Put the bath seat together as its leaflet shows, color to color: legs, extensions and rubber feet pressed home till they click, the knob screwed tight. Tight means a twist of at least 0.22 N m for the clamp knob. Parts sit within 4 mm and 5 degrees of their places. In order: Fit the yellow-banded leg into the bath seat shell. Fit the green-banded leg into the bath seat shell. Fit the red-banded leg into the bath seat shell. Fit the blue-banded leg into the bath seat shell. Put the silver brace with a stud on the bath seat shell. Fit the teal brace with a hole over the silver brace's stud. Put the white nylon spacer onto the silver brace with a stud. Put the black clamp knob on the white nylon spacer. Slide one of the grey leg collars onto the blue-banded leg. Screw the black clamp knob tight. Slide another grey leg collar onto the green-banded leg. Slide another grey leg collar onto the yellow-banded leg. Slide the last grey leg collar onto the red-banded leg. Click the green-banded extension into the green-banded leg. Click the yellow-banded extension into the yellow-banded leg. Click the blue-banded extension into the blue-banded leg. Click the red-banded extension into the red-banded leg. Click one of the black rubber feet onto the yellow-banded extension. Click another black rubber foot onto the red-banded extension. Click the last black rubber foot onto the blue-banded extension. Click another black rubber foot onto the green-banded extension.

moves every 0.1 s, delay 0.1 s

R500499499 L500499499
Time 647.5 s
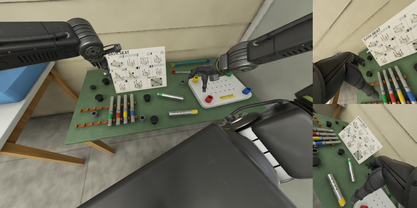C556 R554587341500600500451500587081t513490603i518589604m503590605r489590602l476588586e596489279 L449576349500600500549500413080t513510603i518411604m503410605r489410602l476412586e415519268

hold
R500500502501500500500
R500501506502499501500
R501503512503499502500e517516508
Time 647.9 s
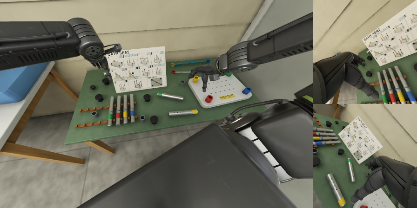C556 R554587342500600501451499587081t513490603i518589604m503590605r489590602l476588586e596490279 L449576349500600500549500413080t513510603i518411604m503410605r489410602l476412586e416519268

R502505518504499502500e523524512
R502508524504498503500e529533516
R501512529505498503500e533543520
R500517533505497504500e534553524 L499500498
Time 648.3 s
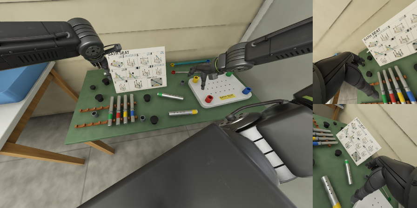C556 R554589349497600504449495586081t513490603i518589604m503590605r489590602l476588586e604498283 L449576349500600500549500413080t513510603i518411604m503410605r489410602l476412586e416519268

R497523537505497504500e535563527
R493529539504496504500e532573531
R486535539503495503500e527584535
R478542538502494503500e518590538
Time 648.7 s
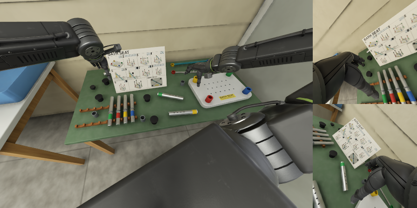C556 R553597361492599508446489584081t513490603i518589604m503590605r489590602l476588586e614518292 L449576349500600500549500413080t513510603i518411604m503410605r489410602l476412586e415519268

R468547536501491502500e506597542
R456552533500489500500e492599543
R444553528499485498500
R432553522499481497500
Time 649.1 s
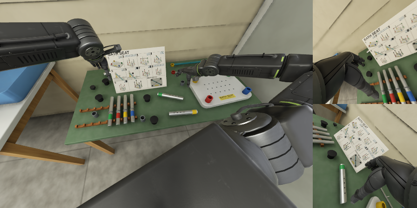C556 R541613372490599506438489578081t513490603i518589604m503590605r489590602l476588586e614548305 L449576349500600500549500413080t513510603i518411604m503410605r489410602l476412586e415519268

R421550514499478496500
R411545506499474495500
R403539496499471495500
R397532487499469495500e419564532
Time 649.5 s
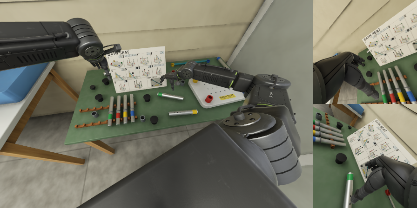C556 R517628375494600501420494560081t513490603i518589604m503590605r489590602l476588586e597574317 L449576349500600500549500413080t513510603i518411604m503410605r489410602l476412586e415519268

R394524478499467496500e414554526
R395516470500466497500e412545519
R399508464500466497500e413534513
R407502460501467498500e417525508
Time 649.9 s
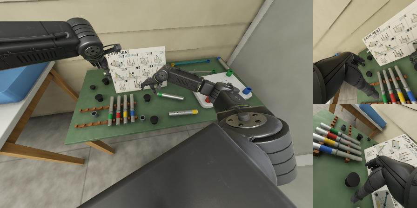C556 R485635368498600498404499528081t513490603i518589604m503590605r489590602l476588586e572590324 L449576349500600500549500413080t513510603i518411604m503410605r489410602l476412586e416519268

R416497459501469499500e423517504
R427494460502472499500e432511500
R438492462502476500500e442506498
R451492467502480500500e452503497
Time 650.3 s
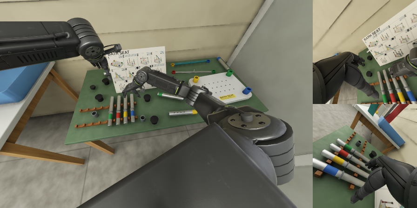C556 R461634356500600499400500497081t513490603i518589604m503590605r489590602l476588586e550594325 L449576349500600500549500413080t513510603i518411604m503410605r489410602l476412586e416519268

R463492473501485500500e464501497
R476494482501490500500e475500497
R487496489
hold
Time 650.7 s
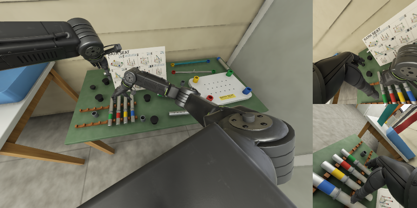C556 R452632350501600500401501484081t513490603i518589604m503590605r489590602l476588586e541594324 L449576349500600500549500413080t513510603i518411604m503410605r489410602l476412586e416519268

R499499497500499501500
hold
hold
hold
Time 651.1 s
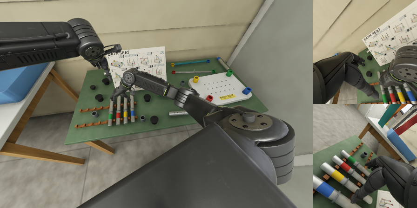C556 R451632349500600500402500483081t513490603i518589604m503590605r489590602l476588586e541595324 L449576349500600500549500413080t513510603i518411604m503410605r489410602l476412586e416519268

hold
hold
R500499499
R500498498
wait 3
R501513499t500502501i500498501m500498500r500498500l500499501
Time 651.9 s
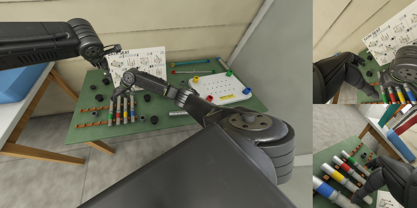C556 R451632349500600500402500483081t513490603i518589604m503590605r489590602l476588586e541595324 L449576349500600500549500413080t513510603i518411604m503410605r489410602l476412586e416519268

R501526499500500499500t500507501i500493501m500492500r500492500l500495503
R501536499t500511501i500488501m500488500r500488500l500491504
R500536499t500512500i500488500m500488500r500488500l501491504
R500526499t500512500i500489500m500488500r500488500l501492503
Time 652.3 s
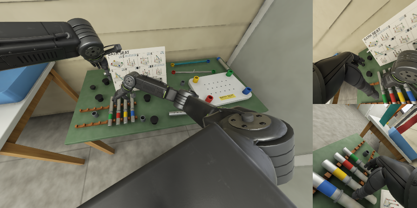C556 R452641349501600500402500483065t513500605i518577605m503578605r490578602l477580590e540597322 L449576349500600500549500413080t513510603i518411604m503410605r489410602l476412586e416519268

Rt500512500i500489500m500488500r500488500l500491502
Rt500507500i500489500m500489500r500489500l500491501
Rt500514499i500494500m500498500r500495500l500493500
R501500499t500501500i500499500m500499500l500499500
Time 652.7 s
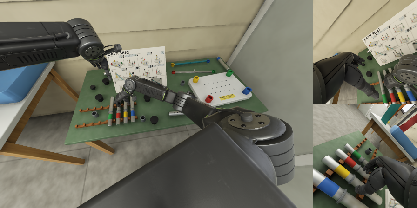C556 R451645349501600500402500483041t513512604i518565605m503566605r490566602l477569592e539598321 L449576349500600500549500413080t513510603i518411604m503410605r489410602l476412586e416519268

Rt500501500i500499500m500499500r500498500l500497500
R501501499t501515497i500489498m500492499
R500508500t500501500i500499500m500499500
R500517501t501515497i500493499m500496499
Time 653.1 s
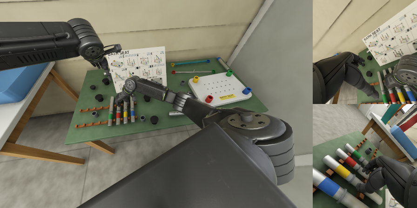C556 R452646349501600500402501483028t513521604i518560605m503563605r490564602l477566592e539598321 L449576349500600500549500413080t513510603i518411604m503410605r489410602l476412586e416519268

R500525501t499493501i500505500m500501500
R500527500500500501500i500503500
R500524499
R500518499
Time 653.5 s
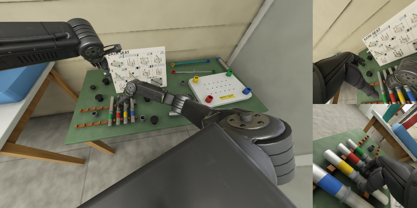C556 R452654349500600500402500483034t512516604i518563605m503563605r490564602l477566592e537600319 L449576349500600500549500413080t513510603i518411604m503410605r489410602l476412586e416519268

R500511499
hold
hold
hold
